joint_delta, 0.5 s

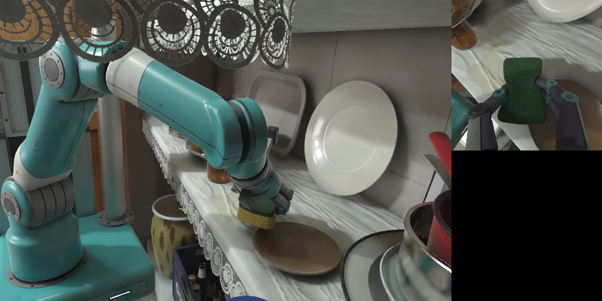R joints -29 26 83 19 94 -44, 340 339 56, -37 61 -70, 85 52 0, 38, tips 0 -31 123, 10 20 124, -10 22 124. Torso joints 329. Camera 717 7 307, -80 51 -31, 52 85 5

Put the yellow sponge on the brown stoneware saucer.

R517487520547417591485t500507498i500495499m500495499
